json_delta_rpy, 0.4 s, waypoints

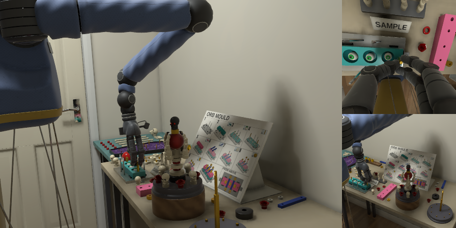R 460 -1 82, 5 -13 -99, 1 -99 13, 0, tips 0 -8 175, 15 12 178, -15 0 174. Base. Camera 50 -1443 505, 37 92 -15, 92 -38 -5

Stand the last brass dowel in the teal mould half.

{"arm": {"position": {"x": 0.1, "y": -0.1, "z": -2.3}, "thumb": {"thumb_x": 0.0, "thumb_y": 27.1, "thumb_z": -16.1}, "index": {"index_x": 0.0, "index_y": -32.0, "index_z": -17.0}, "middle": {"middle_x": 0.0, "middle_y": -15.1, "middle_z": -9.1}}, "base": {"forward": -0.2, "left": -0.2, "turn_left": 0.0}}
